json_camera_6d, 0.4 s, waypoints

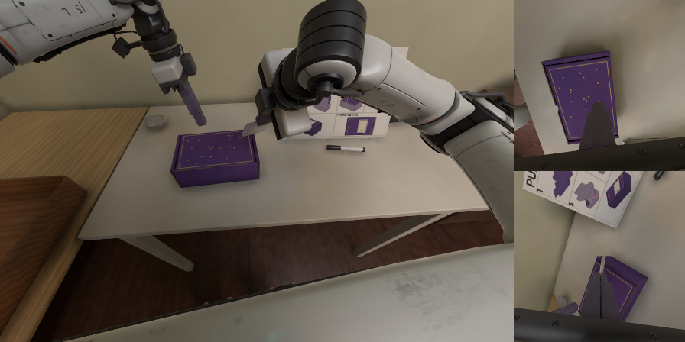R 13 -127 424, -23 -2 97, 28 96 9, 0. L -159 -145 490, 17 59 79, -14 -78 61, 0. Base. Camera 1235, 0 -62 -78
{"right": {"position": [0.013, -0.127, 0.424], "rotation": [0.933, -0.291, 0.212, 0.278, 0.956, 0.090], "gripper": 0.000}, "left": {"position": [-0.159, -0.145, 0.490], "rotation": [-0.976, 0.213, 0.053, -0.137, -0.779, 0.612], "gripper": 0.000}, "base": [0.000, 0.000, 0.000]}

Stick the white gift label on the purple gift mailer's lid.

{"right": {"position": [-0.085, -0.098, 0.441], "rotation": [0.981, -0.161, 0.105, 0.095, 0.884, 0.459], "gripper": 0.000}, "left": {"position": [-0.160, -0.145, 0.490], "rotation": [-0.975, 0.214, 0.054, -0.137, -0.779, 0.612], "gripper": 0.000}, "base": [0.000, 0.000, 0.000]}
